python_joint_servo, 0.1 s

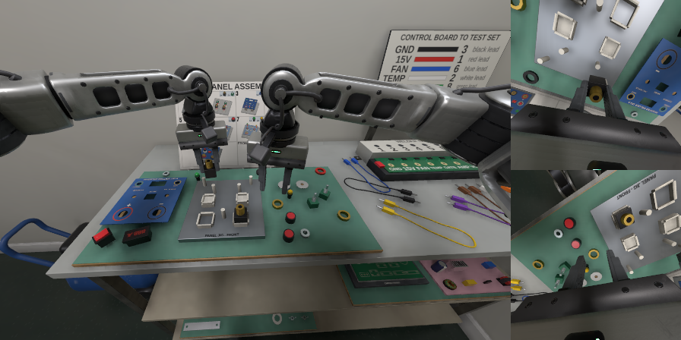R joints 98 25 -86 100 -81 96 -90, 415 -59 111, 0 0 -100, 25 97 0, 39. L joints 104 24 -100 78 -77 89 -117, 513 106 100, 1 0 -100, -18 98 0, 29. Torso joints 329. Base. Camera 127 -4 376, 80 -4 -60, -4 -100 0
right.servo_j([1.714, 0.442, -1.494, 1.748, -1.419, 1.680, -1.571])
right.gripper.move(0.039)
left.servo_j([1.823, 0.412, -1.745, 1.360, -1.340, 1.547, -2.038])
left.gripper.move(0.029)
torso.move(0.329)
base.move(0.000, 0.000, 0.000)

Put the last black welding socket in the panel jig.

right.servo_j([1.711, 0.581, -1.504, 1.757, -1.431, 1.690, -1.532])
left.servo_j([1.863, 0.517, -1.749, 1.644, -1.322, 1.526, -1.943])
left.gripper.move(0.020)
